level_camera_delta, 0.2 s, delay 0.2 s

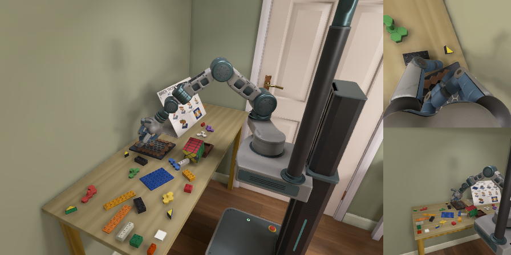R -242 625 1000, -60 79 -7, -6 4 100, 37, tips 0 -26 158, -23 0 97, 0 30 157, 14 0 131. Base. Camera 701, 2 47 88, 100 -4 0

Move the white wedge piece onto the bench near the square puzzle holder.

R437511481503493505501t500500500i499500501m500500500r503500498 B500500500
